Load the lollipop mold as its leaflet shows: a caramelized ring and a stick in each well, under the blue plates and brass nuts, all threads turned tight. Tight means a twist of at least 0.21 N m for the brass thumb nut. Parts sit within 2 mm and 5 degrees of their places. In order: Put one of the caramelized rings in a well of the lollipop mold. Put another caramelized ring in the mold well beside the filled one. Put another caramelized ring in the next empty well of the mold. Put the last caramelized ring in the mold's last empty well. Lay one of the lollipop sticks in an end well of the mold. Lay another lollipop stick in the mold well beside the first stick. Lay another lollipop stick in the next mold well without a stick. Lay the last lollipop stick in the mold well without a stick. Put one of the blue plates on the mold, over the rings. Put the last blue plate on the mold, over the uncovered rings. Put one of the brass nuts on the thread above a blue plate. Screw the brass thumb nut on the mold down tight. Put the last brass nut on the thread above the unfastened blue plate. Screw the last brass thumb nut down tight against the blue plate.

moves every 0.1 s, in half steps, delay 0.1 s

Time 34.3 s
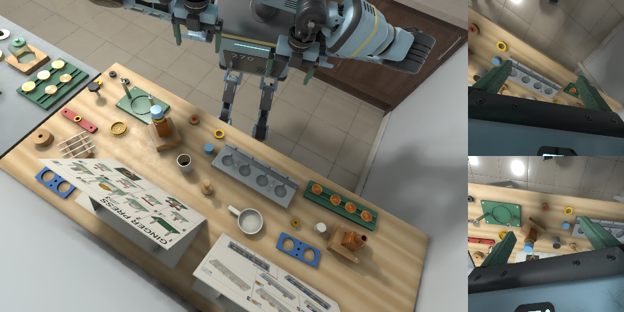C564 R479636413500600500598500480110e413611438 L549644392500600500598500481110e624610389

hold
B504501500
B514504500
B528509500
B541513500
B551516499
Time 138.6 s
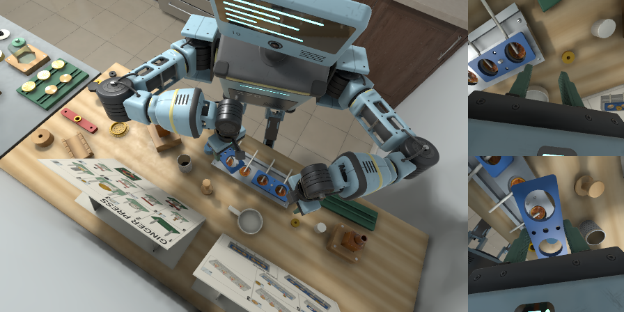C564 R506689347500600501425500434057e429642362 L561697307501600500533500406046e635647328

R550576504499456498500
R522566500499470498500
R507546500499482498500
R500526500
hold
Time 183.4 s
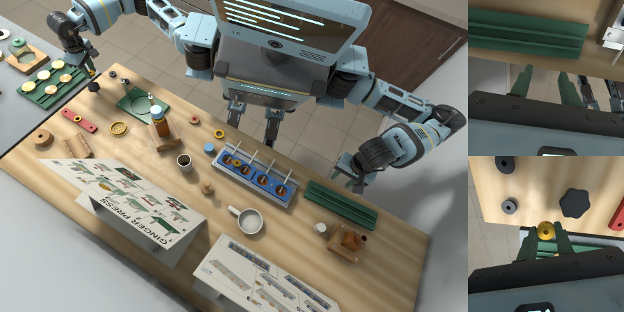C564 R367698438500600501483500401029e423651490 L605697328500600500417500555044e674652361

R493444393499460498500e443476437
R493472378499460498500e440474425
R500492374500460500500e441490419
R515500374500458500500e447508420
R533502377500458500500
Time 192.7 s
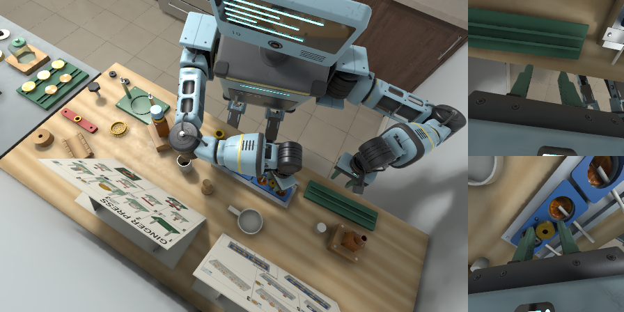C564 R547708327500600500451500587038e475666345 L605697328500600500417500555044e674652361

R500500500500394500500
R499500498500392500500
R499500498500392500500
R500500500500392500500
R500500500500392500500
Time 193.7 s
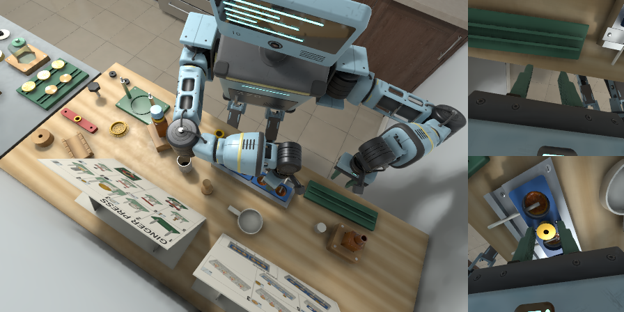C564 R547708327500600500439500421038e474662345 L605697328500600500417500555044e674652361

R500500500500392500500
R500500500500392500500
R500500500500392500500
R500500500500394500500
R500500500500392500500
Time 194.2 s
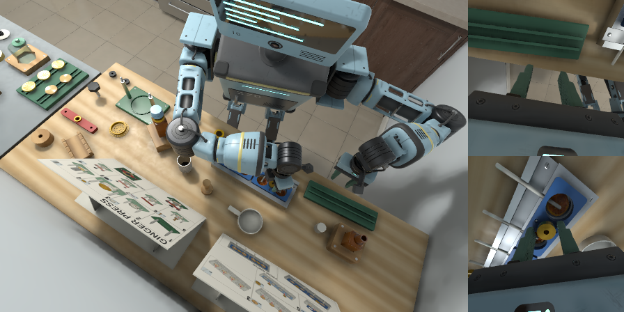C564 R547708327500600500534500406038e473660344 L605697328500600500417500555044e674652361

R500500500501392502500
R500500500501392502500
R500500500500392500500
R500500500500394500500
R500500500500394500500
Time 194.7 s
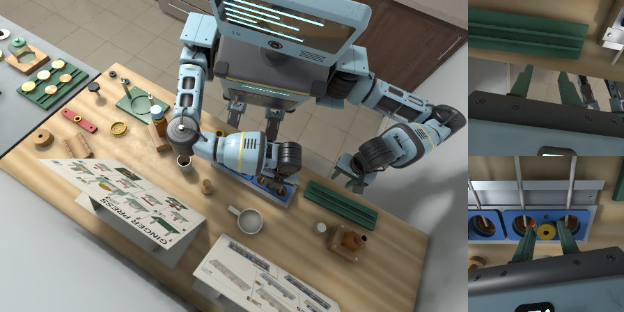C564 R547708327500600500597500477038e473659344 L605697328500600500417500555044e674652361

R500500500501392502500
R500500500501392502500
R500500500500396500500
R500500500500414500500
R500500500500438500462
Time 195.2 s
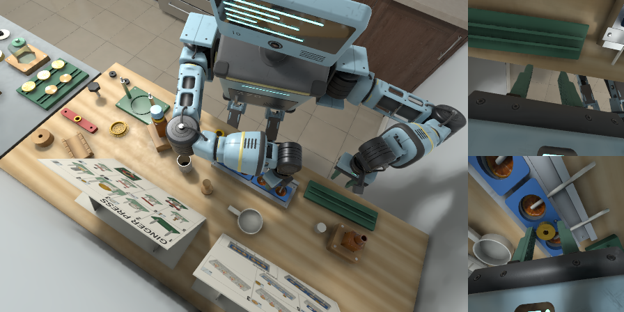C564 R547708327500600500573500568038e473658344 L605697328500600500417500555044e674652361

R500500500500480500500
R500500500500522500500
R500500500500564500500
R500500500500592500500
R500500500500606500500
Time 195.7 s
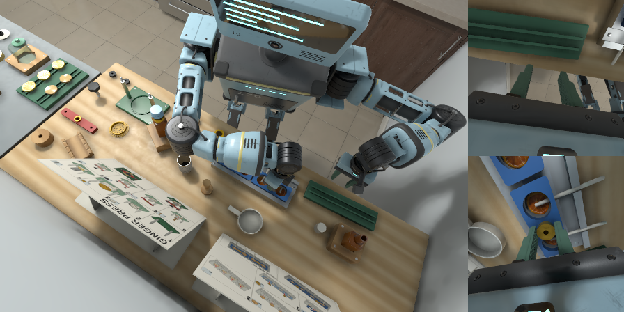C564 R547708327500600500571500571029e473658344 L605697328500600500417500555044e674652361

R500500500500608500500
R500500500500608500500
R500500500500608500500
R500500500499608498500
R500500500499608498500
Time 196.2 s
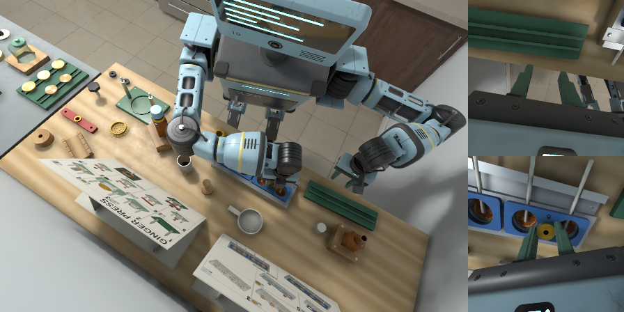C564 R547708327500600500598500480029e473659344 L605697328500600500417500555044e674652361

R500500500500608500500
R500500500500606500500
R500500500499606498500
R500500500499608498500
R500500500500608500500
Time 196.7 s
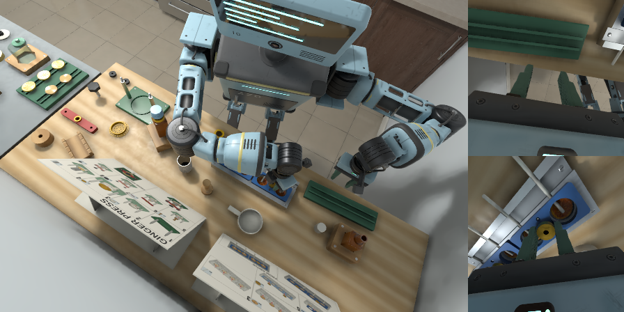C564 R547708327500600500538500407029e473660344 L605697328500600500417500555044e674652361

R500500500500608500500
R500500500500608500500
R500500500500608500500
R500500500498608501500
R501500502498608501500
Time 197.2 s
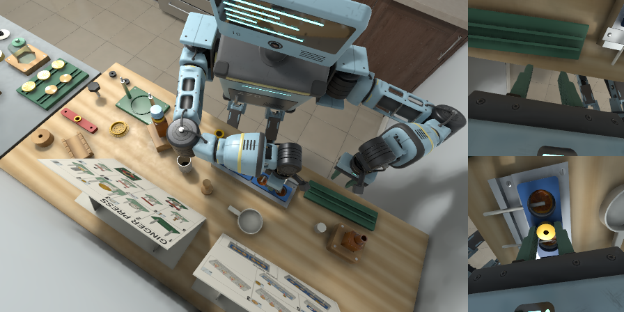C564 R547708327500600501443501418029e474662345 L605697328500600500417500555044e674652361

R501500502500608500500
R501500502500608500500
R501500502498608501500
R501500502500606500500
R501500502500606500500
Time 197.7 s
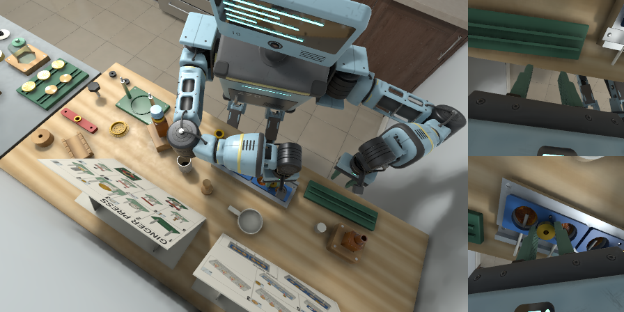C564 R547708327500600500400500504029e474663345 L605697328500600500417500555044e674652361

R501500502500608500500
R501500502500608500500
R501500502500604500500
R501500502499586498500
R501500502499564498500
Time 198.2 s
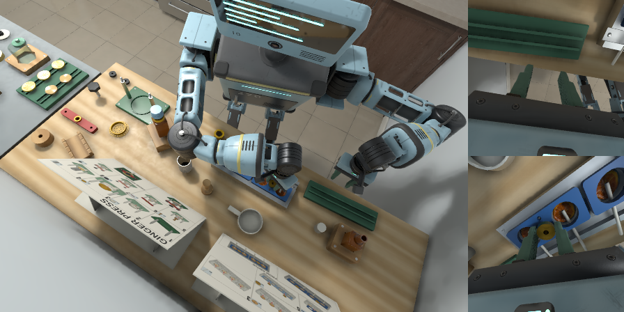C564 R547708327500600500448500585029e474666345 L605697328500600500417500555044e674652361

R501500502500536500500
hold
hold
R501500502500484500510
R501500502500464500509
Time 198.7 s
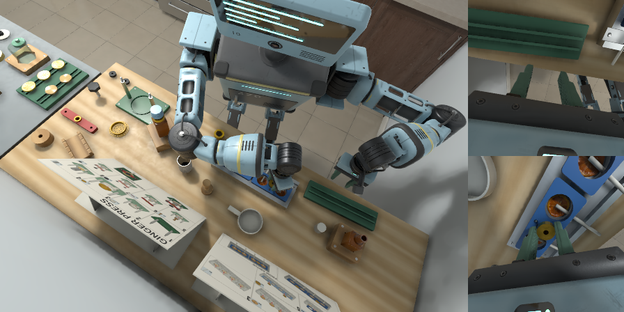C564 R547708327500600500476500597029e474667345 L605697328500600500417500555044e674652361

R501500502500432500500
R500500500500406500500
R499500498500396500500
R499500498500394500500
R500500500500392500500
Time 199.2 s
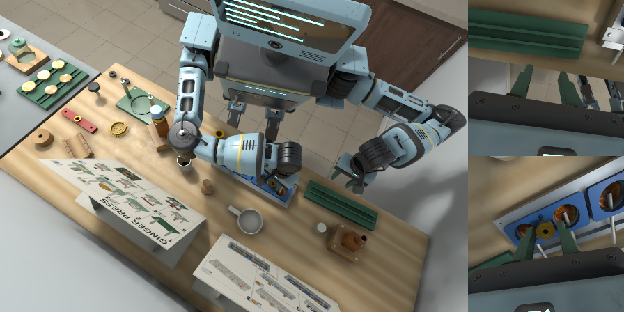C564 R547708327500600500422500562038e474665345 L605697328500600500417500555044e674652361

R500500500500392500500
R500500500500392500500
R500500500500392500500
R500500500500392500500
R500500500501394502500
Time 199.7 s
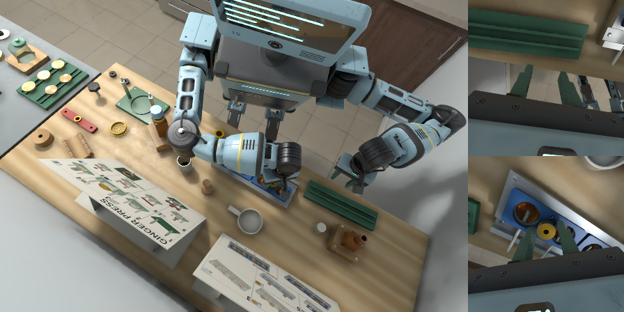C564 R547708327500600500405500468038e473663345 L605697328500600500417500555044e674652361

R500500500501394502500
R500500500500392500500
R500500500500392500500
R500500500500392500500
R500500500500392500500
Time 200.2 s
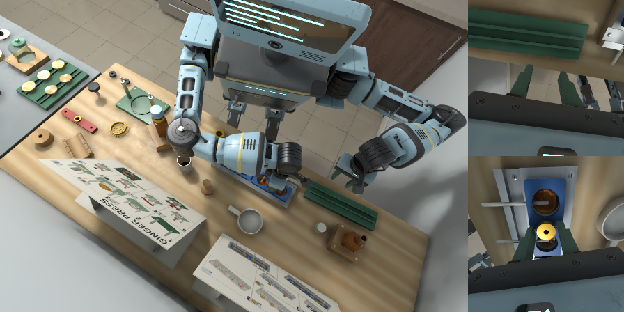C564 R547708327500600500475500403038e473661345 L605697328500600500417500555044e674652361

R500500500500392500500
R500500500500392500500
R500500500501392502500
R500500500501394502500
R500500500500394500500
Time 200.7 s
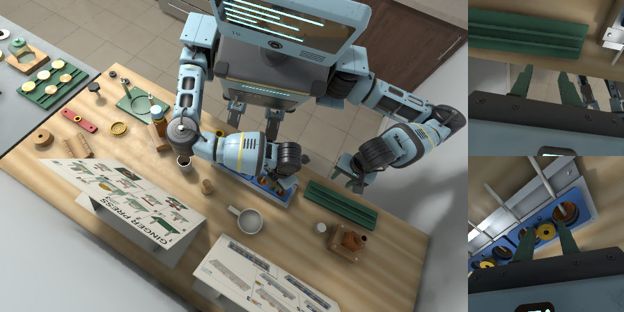C564 R547708327500600500567500426038e473659344 L605697328500600500417500555044e674652361

R500500500500392500500
R500500500500392500500
R500500500500392500500
R500500500501392502500
R500500500501392502500
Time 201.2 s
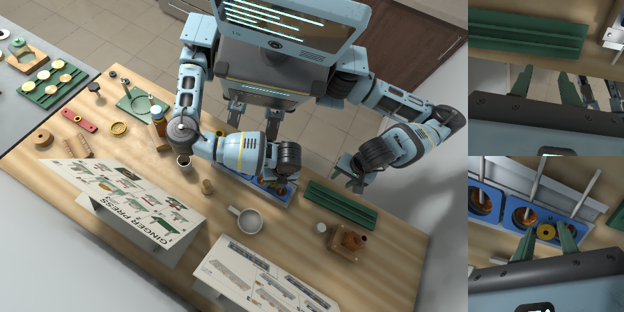C564 R547708327500600500599500516038e473658344 L605697328500600500417500555044e674652361

R500500500500396500500
R500500500500414500500
R500500500500440500462
R500500500500480500500
R500500500500522500500
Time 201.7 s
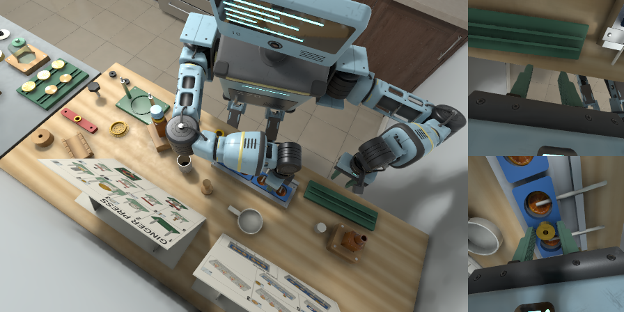C564 R547708327500600500555500583033e473658344 L605697328500600500417500555044e674652361

R500500500500564500500
R500500500500592500500
R500500500500606500500
R500500500500608500500
R500500500500608500500
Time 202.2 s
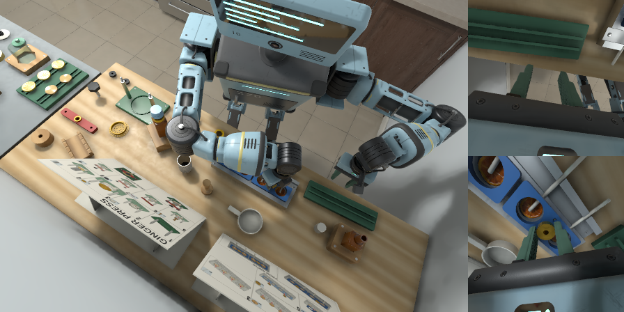C564 R547708327500600500592500539029e473658344 L605697328500600500417500555044e674652361

R500500500500608500500
R500500500500608500500
R500500500499606498500
R500500500499606498500
R500500500500608500500
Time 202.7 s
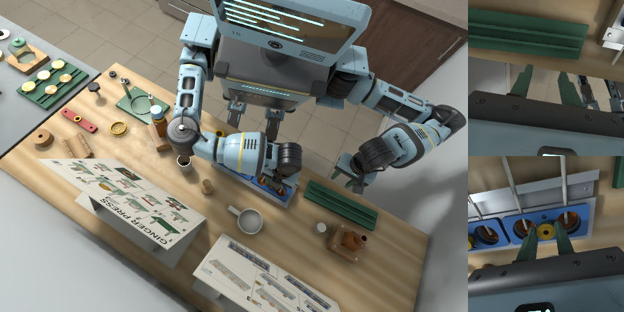C564 R547708327500600500583500444029e473659344 L605697328500600500417500555044e674652361

R500500500500608500500
R500500500499608498500
R500500500499608498500
R500500500500608500500
R500500500498608501500
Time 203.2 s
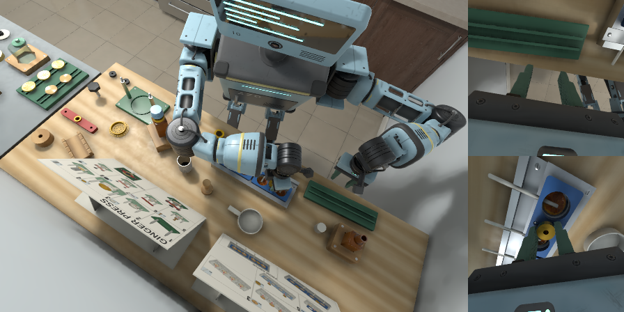C564 R547708327500600501498501400029e473661344 L605697328500600500417500555044e674652361

R500500500498608501500
R500500500500608500500
R501500502500608500500
R501500502500606500500
R501500502500606500500
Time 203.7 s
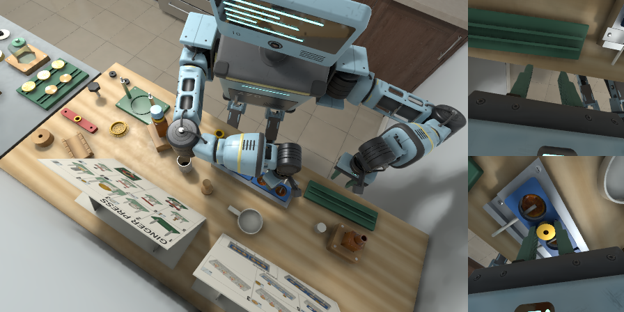C564 R547708327500600501415500447029e474662345 L605697328500600500417500555044e674652361

R501500502500608500500
R501500502500608500500
R501500502500608500500
R501500502500608500500
R501500502500608500500
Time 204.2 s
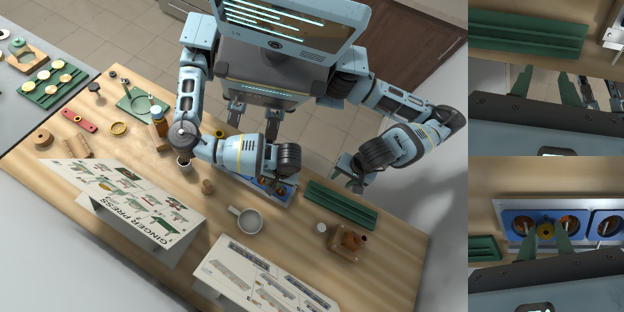C564 R547708327500600501409500542029e474664345 L605697328500600500417500555044e674652361

R501500502500604500500
R501500502500586500500
R501500502500564500500
R501500502500534500500
R501500502500512500500
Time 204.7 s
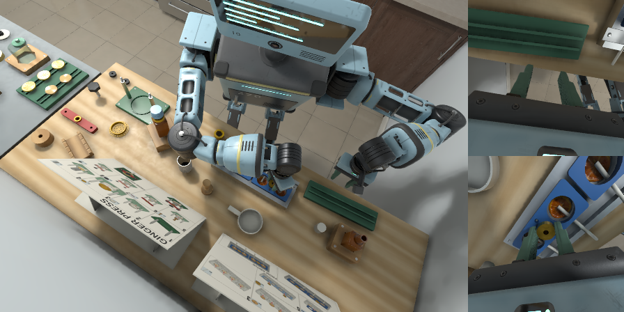C564 R547708327500600501470499596029e474666345 L605697328500600500417500555044e674652361

hold
hold
R501500502500484500510
R501500502500462500509
R501500502498432501500
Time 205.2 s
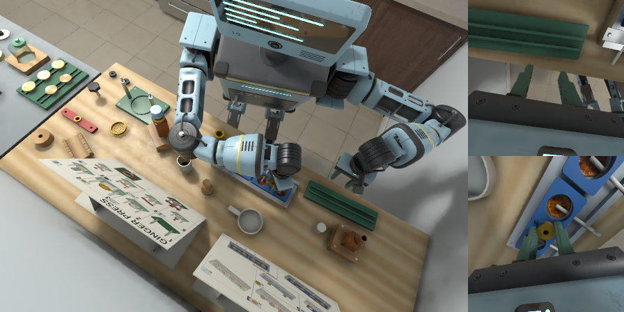C564 R547708327500600501472499596031e474667345 L605697328500600500417500555044e674652361

R500500500498408501500
R499500498500396500500
R499500498500392500500
R499500498500392500500
R500500500500392500500
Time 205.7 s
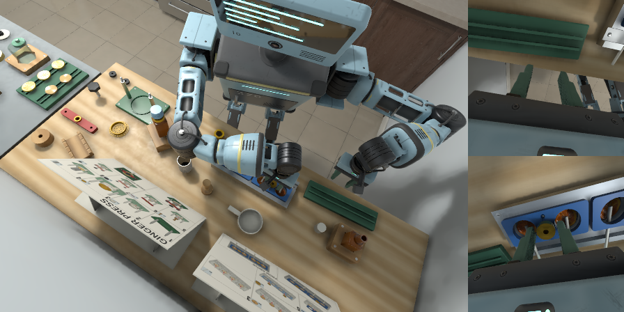C564 R547708327500600500411500546038e474664345 L605697328500600500417500555044e674652361

R500500500500392500500
R500500500501392502500
R500500500501394502500
R500500500500394500500
R500500500500392500500
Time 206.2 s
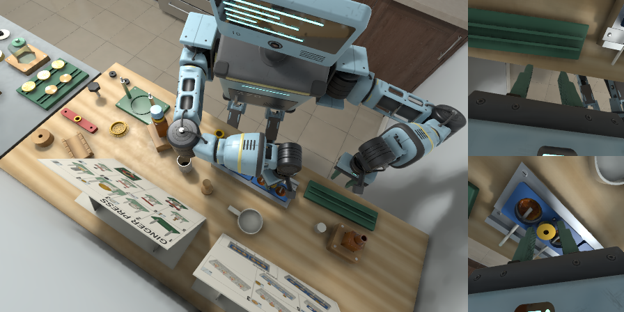C564 R547708327500600500413500450038e474662345 L605697328500600500417500555044e674652361

R500500500500392500500
R500500500500392500500
R500500500500392500500
R500500500500392500500
R500500500501394502500
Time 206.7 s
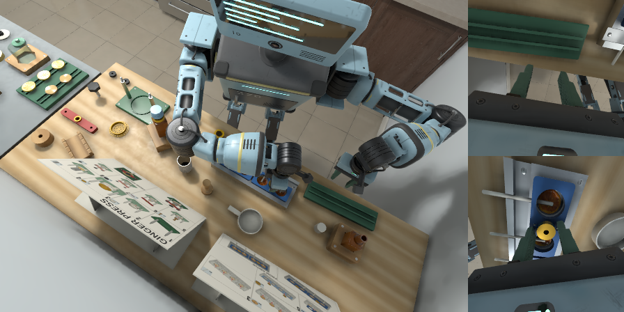C564 R547708327500600500495500400038e473660344 L605697328500600500417500555044e674652361

R500500500501394502500
R500500500500392500500
R500500500500392500500
R500500500500392500500
R500500500500392500500
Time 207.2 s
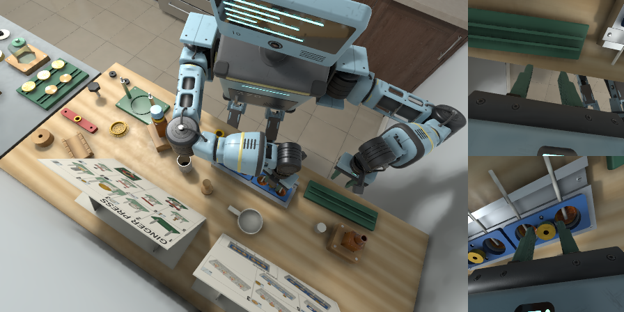C564 R547708327500600500581500441038e473659344 L605697328500600500417500555044e674652361

R500500500501392502500
R500500500501392502500
R500500500500392500500
R500500500500394500500
R500500500501396502500
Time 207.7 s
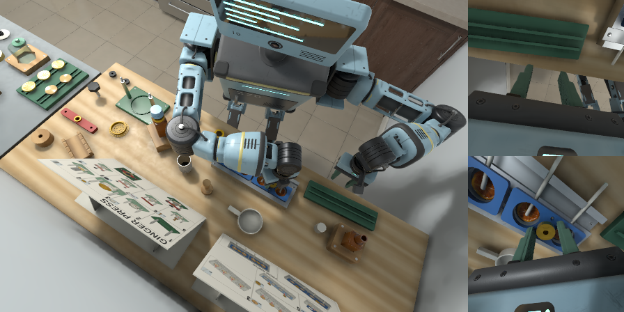C564 R547708327500600500593500536038e473658344 L605697328500600500417500555044e674652361

R500500500501414502500
R500500500500438500462
R500500500500480500500
R500500500500522500500
R500500500500564500500
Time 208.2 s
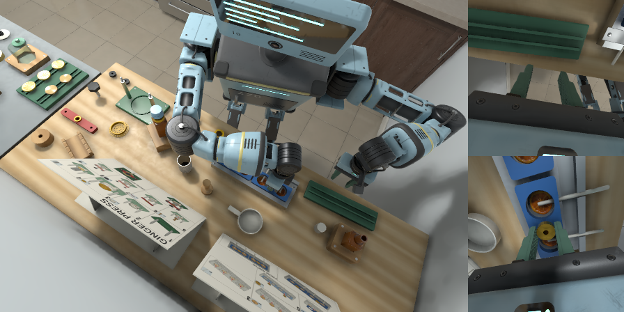C564 R547708327500600500554500584029e473658344 L605697328500600500417500555044e674652361

R500500500500594500500
R500500500499606498500
R500500500499606498500
R500500500500608500500
R500500500500608500500
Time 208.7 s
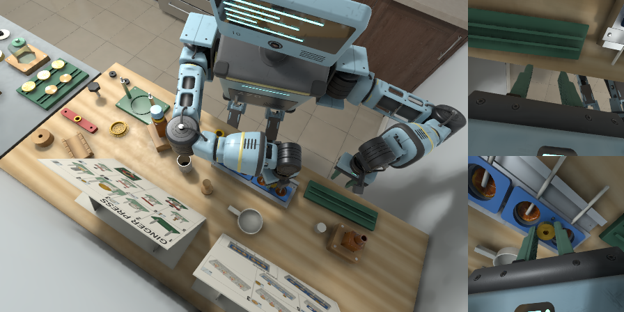C564 R547708327500600500598500520028e473658344 L605697328500600500417500555044e674652361

R500500500500608500500
R500500500500608500500
R500500500499608498500
R500500500499608498500
R500500500500608500500
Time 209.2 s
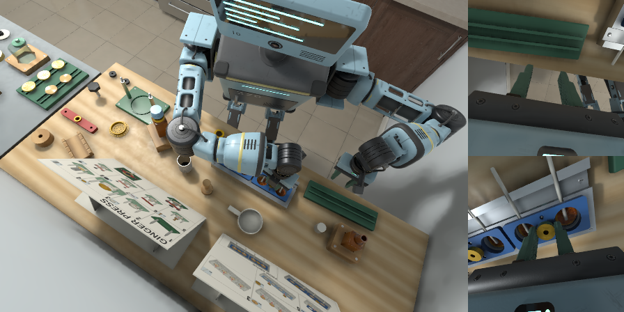C564 R547708327500600500570500429028e473659344 L605697328500600500417500555044e674652361

R500500500500608500500
R500500500499608498500
R500500500499608498500
R500500500500606500500
R500500500500606500500
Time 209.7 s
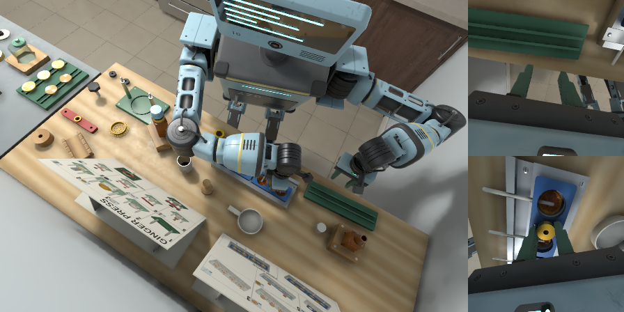C564 R547709327500600501478501402028e473661345 L605697328500600500417500555044e674652361

R500500500500608500500
R501500502500608500500
R501500502500608500500
R501500502500608500500
R501500502500608500500
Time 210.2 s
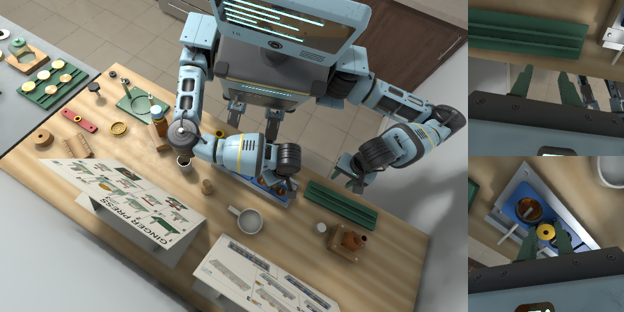C564 R547709327500600501407500464028e474663345 L605697328500600500417500556044e674652361

R501500502500608500500
R501500502500608500500
R501500502500608500500
R501500502500606500500
R501500502500604500500
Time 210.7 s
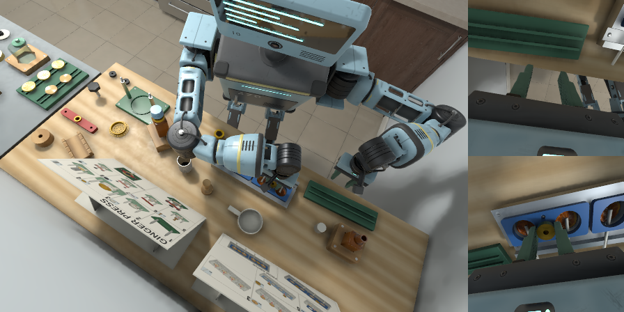C564 R547709327500600500419500559028e474665345 L605697328500600500417500555044e674652361

R501500502500586500500
R501500502500564500500
R501500502500536500500
hold
hold
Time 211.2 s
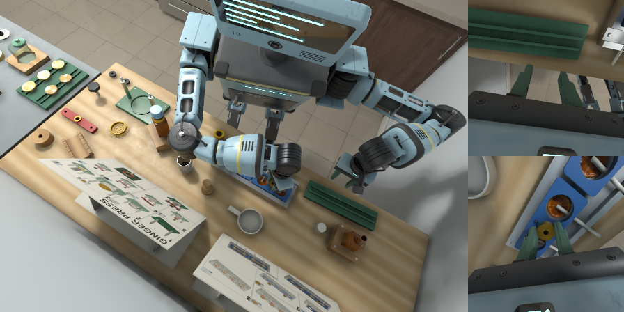C564 R547709327500600500475500597028e474667345 L605697328500600500417500555044e674652361

R501500502500484500510
R501500502500464500500
R500500500500434500500
R499500498500410500500
R499500498500400500500
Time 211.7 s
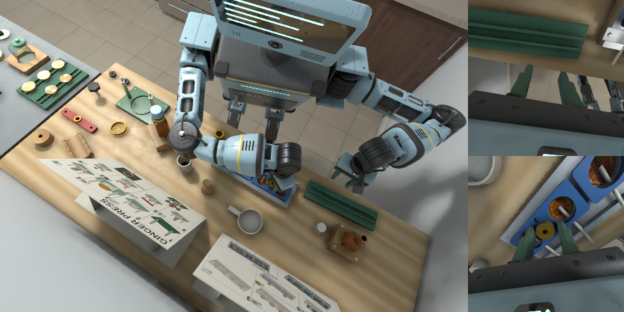C564 R547709327500600500451500587038e474666345 L605697328500600500417500555044e674652361

R500500500500398500500
R500500500500398500500
R500500500500398500500
R500500500500398500500
R500500500500398500500
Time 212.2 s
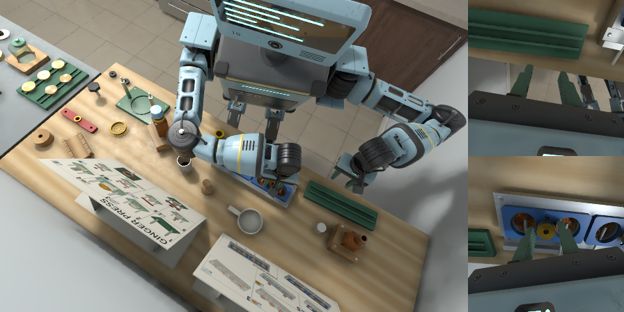C564 R547709327500600501401500513038e474664345 L605697328500600500417500555044e674652361

R500500500500398500500
R500500500500398500500
R500500500500398500500
R500498500500398500500
R500498500500398500500
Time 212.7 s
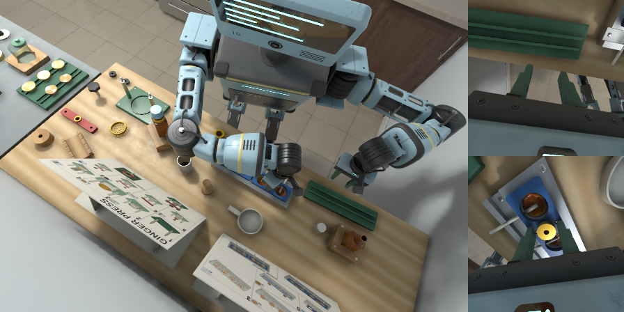C564 R547709327500600500432500427038e474662345 L605697328500600500417500555044e674652361

R500500500500398500500
R500502500500398500500
R500500500500398500500
R500500500500398500500
R500500500500398500500
